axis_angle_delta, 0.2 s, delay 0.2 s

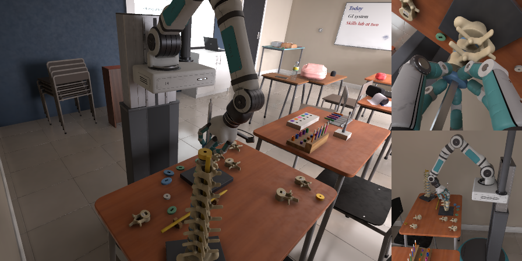R 421 -10 155, -54 -6 -84, -12 -98 15, 33, tips 0 -24 145, 15 -5 142, 13 21 146, -15 20 146, -23 -6 146. Base. Camera 978 -493 574, -72 54 -44, 58 81 5

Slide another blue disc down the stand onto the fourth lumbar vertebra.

position: 0.0 0.0 0.0; rotation: 0.87 -0.35 -0.34 0.1; gripper: 4.0; thumb: 0.0 -0.5 0.0; index: 0.6 -0.2 0.0; middle: 0.3 0.4 0.0; ring: -0.3 0.4 0.0; little: -0.5 -0.2 0.0
base: 0.0 0.0 0.0
